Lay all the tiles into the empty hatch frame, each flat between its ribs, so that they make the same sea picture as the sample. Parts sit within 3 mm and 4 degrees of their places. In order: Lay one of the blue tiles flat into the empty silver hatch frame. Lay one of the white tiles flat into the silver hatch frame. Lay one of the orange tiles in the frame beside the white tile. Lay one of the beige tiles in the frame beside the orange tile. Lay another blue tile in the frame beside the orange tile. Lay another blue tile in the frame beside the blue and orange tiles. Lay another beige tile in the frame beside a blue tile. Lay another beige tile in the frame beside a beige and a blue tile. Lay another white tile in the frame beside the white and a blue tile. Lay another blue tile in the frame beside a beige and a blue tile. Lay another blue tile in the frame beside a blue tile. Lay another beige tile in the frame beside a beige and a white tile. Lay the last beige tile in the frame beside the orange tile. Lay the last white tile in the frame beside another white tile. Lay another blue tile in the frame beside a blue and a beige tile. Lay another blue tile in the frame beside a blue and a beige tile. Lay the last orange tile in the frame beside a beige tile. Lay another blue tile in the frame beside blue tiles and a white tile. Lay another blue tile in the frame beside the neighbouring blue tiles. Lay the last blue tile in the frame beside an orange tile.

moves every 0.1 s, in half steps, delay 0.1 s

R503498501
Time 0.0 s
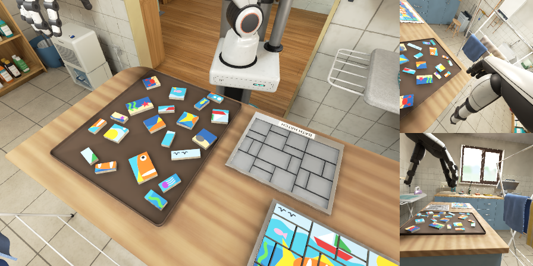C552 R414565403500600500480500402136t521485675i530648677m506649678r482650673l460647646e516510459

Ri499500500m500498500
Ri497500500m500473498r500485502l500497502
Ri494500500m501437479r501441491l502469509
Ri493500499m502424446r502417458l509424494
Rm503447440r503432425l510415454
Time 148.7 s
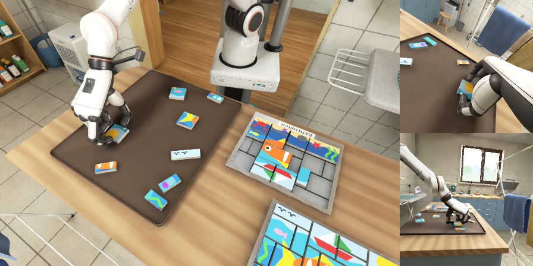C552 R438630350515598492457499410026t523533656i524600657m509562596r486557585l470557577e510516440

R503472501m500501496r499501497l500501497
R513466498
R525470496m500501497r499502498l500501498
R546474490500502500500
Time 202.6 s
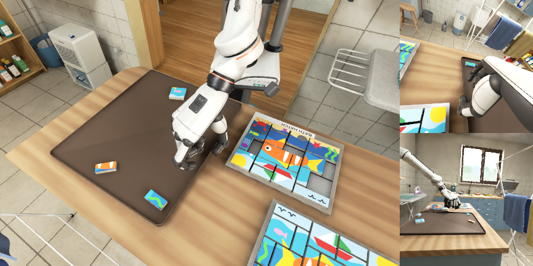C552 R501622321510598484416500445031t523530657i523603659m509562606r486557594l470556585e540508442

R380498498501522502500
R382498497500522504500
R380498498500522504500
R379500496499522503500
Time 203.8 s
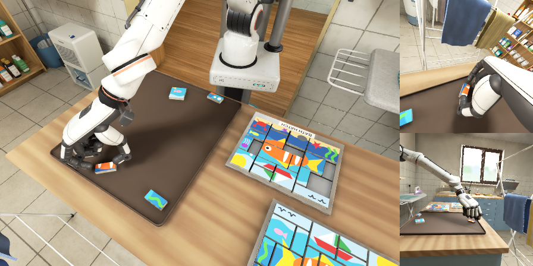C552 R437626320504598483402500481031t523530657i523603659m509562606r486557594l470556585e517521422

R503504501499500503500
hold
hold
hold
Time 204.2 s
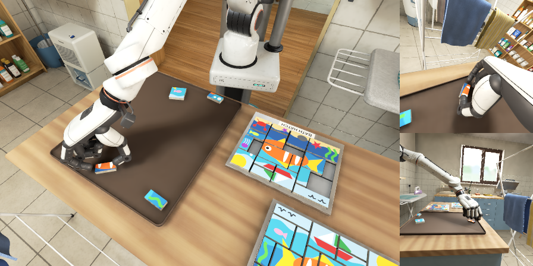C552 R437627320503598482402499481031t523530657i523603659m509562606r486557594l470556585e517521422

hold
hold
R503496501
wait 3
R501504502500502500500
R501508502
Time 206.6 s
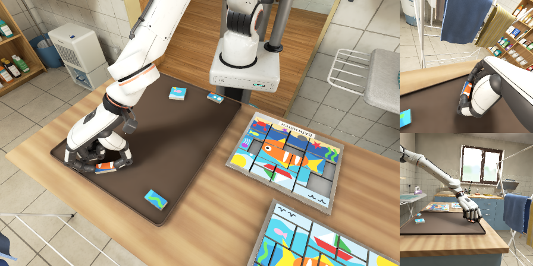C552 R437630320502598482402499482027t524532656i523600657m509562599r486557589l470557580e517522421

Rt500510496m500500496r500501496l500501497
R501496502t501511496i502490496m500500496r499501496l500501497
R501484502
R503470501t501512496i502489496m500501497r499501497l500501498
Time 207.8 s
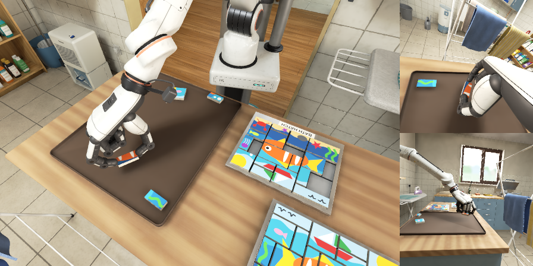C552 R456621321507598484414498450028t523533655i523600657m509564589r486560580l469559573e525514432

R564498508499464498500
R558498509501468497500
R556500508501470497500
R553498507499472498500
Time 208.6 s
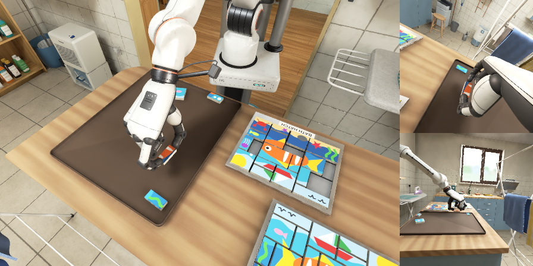C552 R482621324513599490446498416028t523533655i523600657m509564589r486560580l469559573e531509441

R564498508500466496500
R569498508500464496500
R579498509501458497500
R590498510499452498500
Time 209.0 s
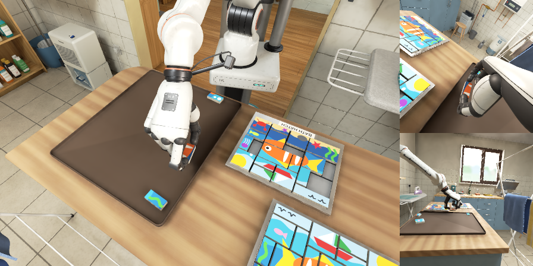C552 R497621326516599495471499404028t523533655i523600657m509564589r486560580l469559573e533508443

R599498510499446498500
R611500511500442496500
R616500513502438495500
R617498514501436497500
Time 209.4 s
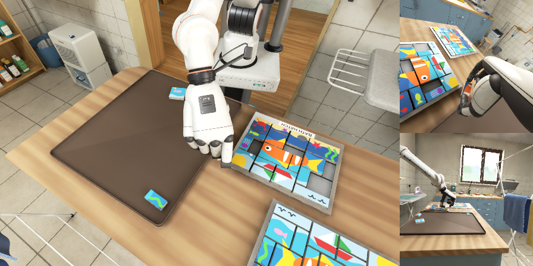C552 R520621328516599501513499401028t523533655i523600657m509564589r486560580l469559573e535508443

R619498514501436497500
R623498512502436495500
R621500513502436495500
R616502513502438495500
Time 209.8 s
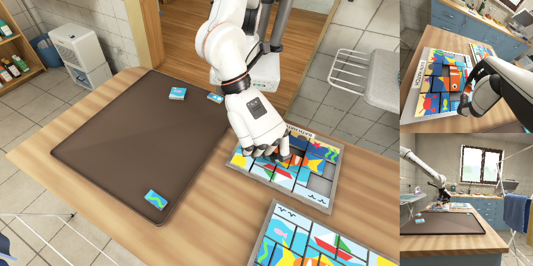C552 R546621331513599509558500418028t523533655i523600657m509564589r486560580l469559573e537509439

R603506513502446495500
R586508510501456497500
R558508509501470497500
R535510507503482496500
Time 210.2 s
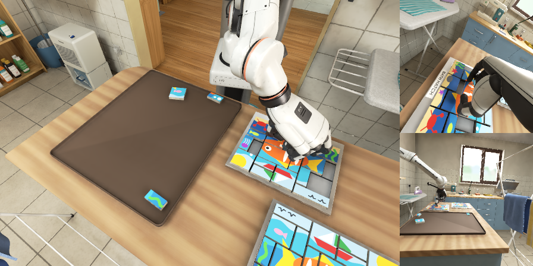C552 R565622333509599513583500444028t523533655i523600657m509564589r486560580l469559573e541512430

R515510503
R503508501
R498504501499500498500
R499504503499500498500
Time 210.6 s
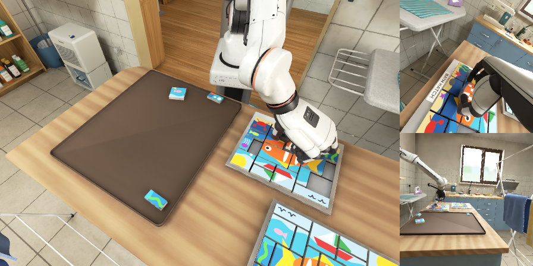C552 R570625334509598515587500450028t523533655i523600657m509564589r486560580l469559573e541514427

hold
hold
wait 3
R496498502
hold
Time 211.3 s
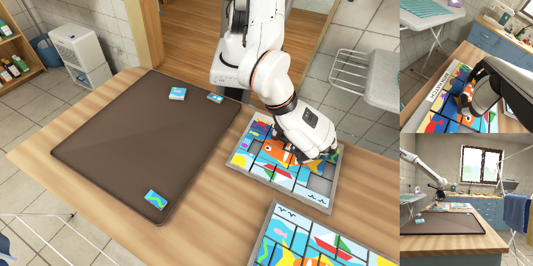C552 R570625334509598515587499450028t523533655i523600657m509564589r486560580l469559573e541514427

hold
R499498503
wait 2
R499500503
R500504504
R500508504
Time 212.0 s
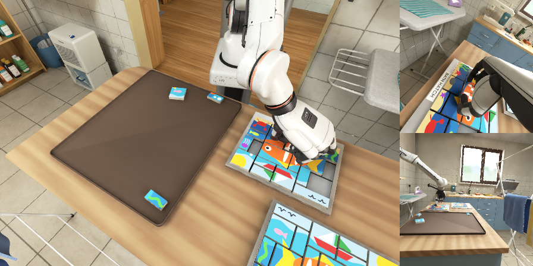C552 R570626334509598515587499450028t523533655i523600657m509564589r486560580l469559573e541514427

R501508502
R501508502
R499506503
R499504503
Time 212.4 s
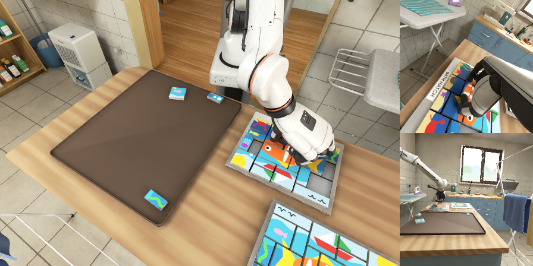C552 R570628334509598515587499451028t523533655i523600657m509564589r486560580l469559573e541514426

hold
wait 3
Rt500506498i501494498
Rt501500500i500499500
R499496503t500499502i500501500
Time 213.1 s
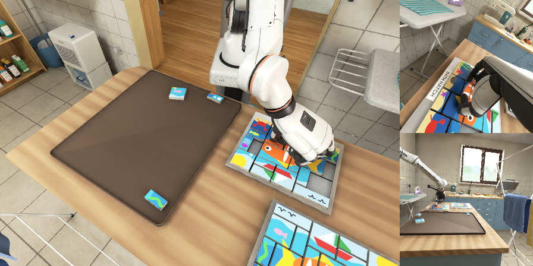C552 R570628334509598515587500450028t523533655i523600657m509564589r486560580l469559573e541514426

R499488503t499499504i500502500
R499486503t497499503
R498490501t499499500i499502502m500499505r500498503l500499502
Rm500498510r500499505l501497507
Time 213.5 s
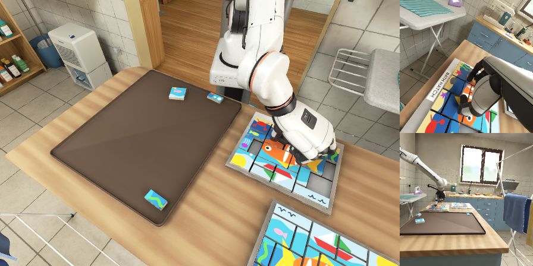C552 R570626334509598515587499450030t522531658i523602657m509564589r486560580l469559573e541514426

R499498503m500497511r500499505l501498504
Rm500500509r500498509l502497505
R494494505500502500500m500501506l501498504
R486488512500506500500r500499506l501498504
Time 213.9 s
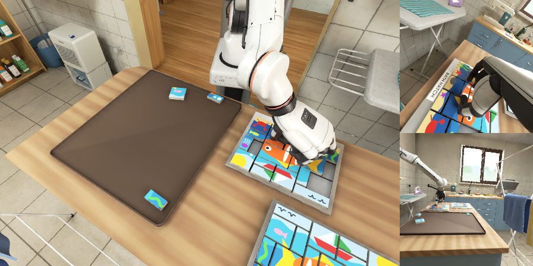C552 R570626334509598515587499450030t522531657i523603659m509561602r486557589l470555580e541514426

R471484522498512501500m500500502r500500503
R453484535498518501500l500500502
R437486548500524500500l500501502
R420488559500530500500
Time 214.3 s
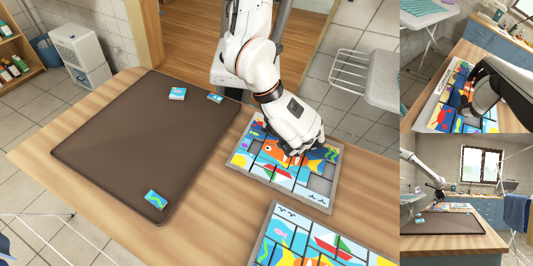C552 R564624338510599513582499443030t522531657i523603659m509562605r486557593l470554583e540511434

R411492563500534500500
R408496567503534501500
R407498568503534501500
R410498566501534502500
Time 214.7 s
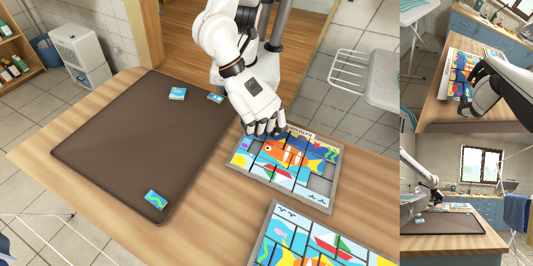C552 R542622354515598509563498422030t522531657i523603659m509562605r486557594l470555584e539506450

R410500566502534504500
R408500567504534503500
R409500564504534503500
R409500564504534503500
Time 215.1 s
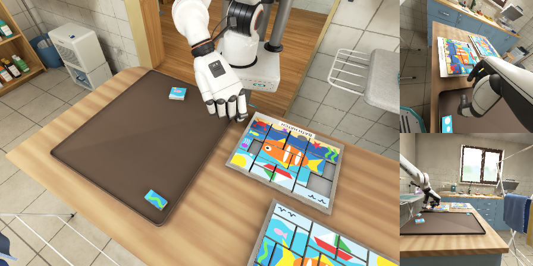C552 R522622368517598505539498408030t522531657i523603659m509562605r486557594l470555584e543504463

R410500566504534503500
R410500566504534503500
R407502565504534503500
R409504564504534503500
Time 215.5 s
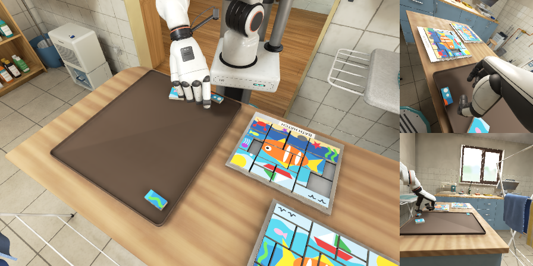C552 R503622382518598500513498401030t522531657i523603659m509562605r486557594l470555584e548504469

R415508559504530503500
R429512550504526503500
R446514539504520503500
R463514525504512503500
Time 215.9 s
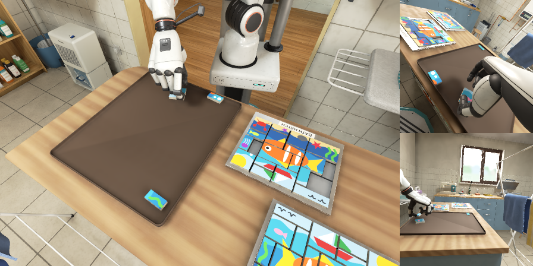C552 R487624393518598496492498400030t522531657i523603659m509562605r486557594l470555584e549504468

R481512512504506503500
R493508504
R500504500501500502500
R500502500
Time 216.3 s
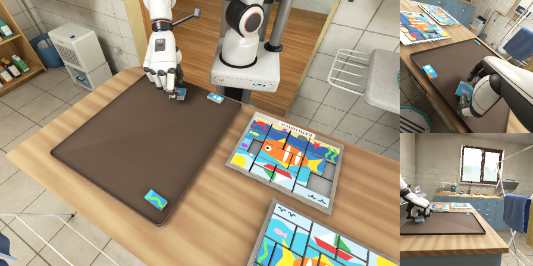C552 R482626397517598497486499401030t522531657i523603659m509562605r486557594l470555584e547504467

hold
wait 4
R502500499
hold
R502500499
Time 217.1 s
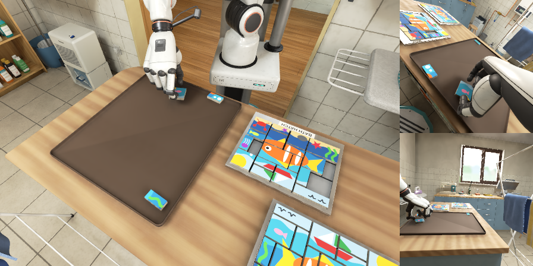C552 R482627397517599497486499401030t522531657i523603659m509562605r486557594l470555584e547504467

hold
hold
R500504500
R500508500
R502512499
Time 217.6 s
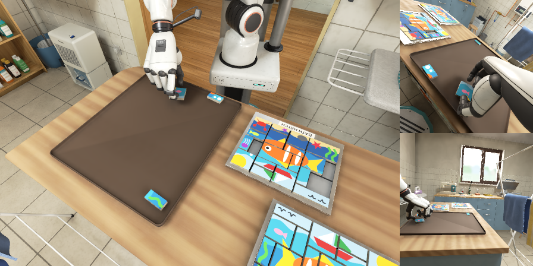C552 R482627396517599497486499401030t522531657i523603659m509562605r486557594l470555584e547504467

R502512499500502500500
R500510500
R500506500
hold
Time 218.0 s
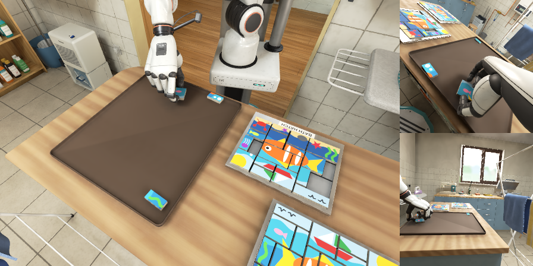C552 R482630396517598497485499401030t522531657i523603659m509562605r486557594l470555584e545504466

hold
Rt501503498i501497498
Rt501505498i501495498
Rt501504498
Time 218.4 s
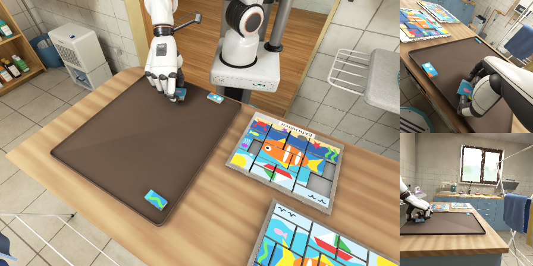C552 R482630396517598497485499401028t523532656i523601658m509562605r486557594l470555584e545504466

Rt500500501i500499500
Rt500502500i500498499m500500498r500500498l501501498
Rm500500496r500501496l501501497
Rt501504497i501496498m500500496l500501497
Rm500500496r500501497l500500497
Rt501505497i501495498m500500497r500501497l500500498
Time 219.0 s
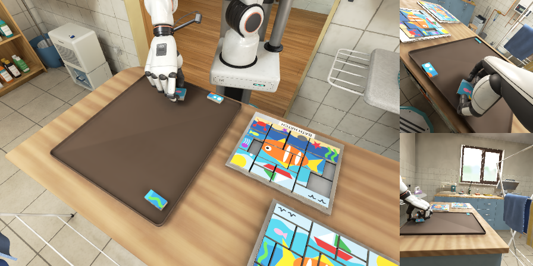C552 R482630396517599497485499401027t523533656i523600657m509562601r486558590l470556581e545504466

Rt500508498i501493498m500500497r500501497l501501498
Rm500500497r499501497l500501498
Rt500509498i501492498m500500497r499500497l500501498
hold
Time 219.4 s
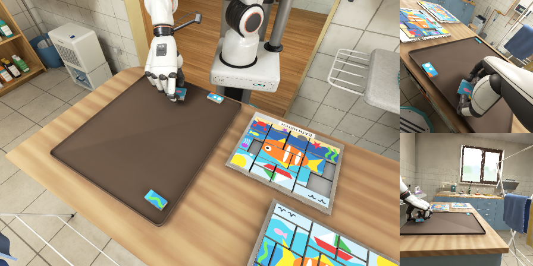C552 R482630396517598497485499401027t523533655i524600657m509562597r486559587l470557578e545504466

Rt500510497i501491497m500501498r500501498l501500498
hold
Rt501511497i502489496m500501498r500501498l501501498
R500498500
R500484500t501512497i502488496m500500497r500501498l500501498
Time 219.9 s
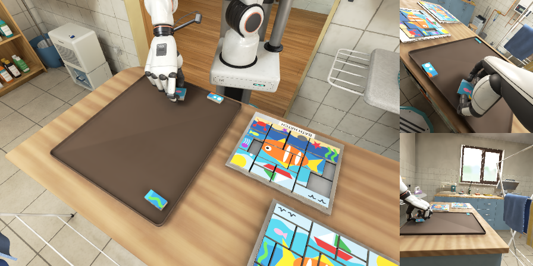C552 R482630396517598496485499401027t523533655i524600657m509563594r486560583l470558575e545504466

R502472499
R508468494t501514496i502487495m500500498r500501498
R517470485500502500500
R530474471500504500500m500501498r499501498l500500499
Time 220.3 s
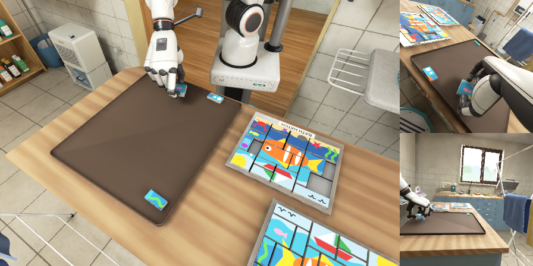C552 R483625395517599496485499401027t523533655i524600657m509563591r486560581l469559574e548504468

R546480459500504500500
R563488443500506500500
R576494430500508500500
R584496426498510501500
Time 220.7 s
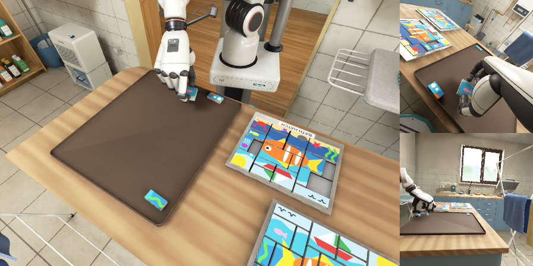C552 R495621385517599497481500402028t523533655i524600657m509564589r485561580l468559573e555505473

R584498426497510499500
R576498432497508499500
R570498435496508500500
R565498442496508500500
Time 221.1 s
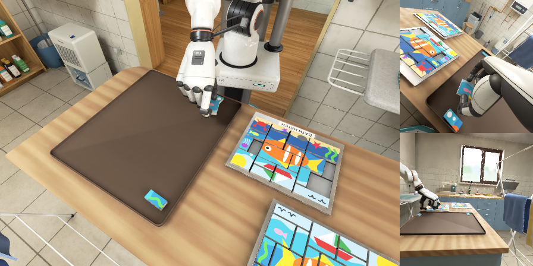C552 R512621368516599496474501403028t523533655i524600657m509564589r485561580l468559573e554506479

R560498447497506499500
R556498451497506499500
R549498455497506499500
R544496459497506499500
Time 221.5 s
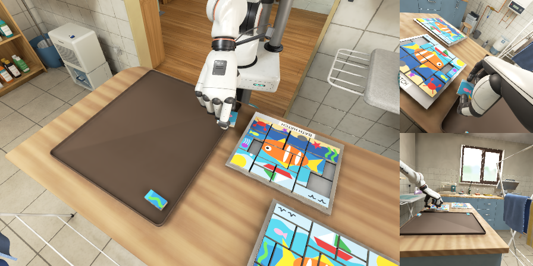C552 R525621357516599495469500405028t523533655i524600657m509564589r485561580l468559573e549505477

R542498463
R542498463497504499500
R541498466
R540496464497504499500
